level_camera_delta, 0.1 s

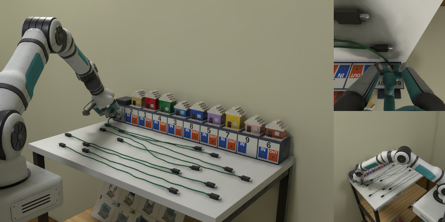R -223 474 1608, 33 85 42, -3 -43 90, 21, tips 0 13 126, -13 11 111, 11 15 146, 14 -19 85, -18 -6 147. Base. Camera 504, 0 27 96, 100 -2 0

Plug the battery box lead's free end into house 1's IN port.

R497497496500500500508t500515476i493495485m500500500r499502508l500500500 B500500500
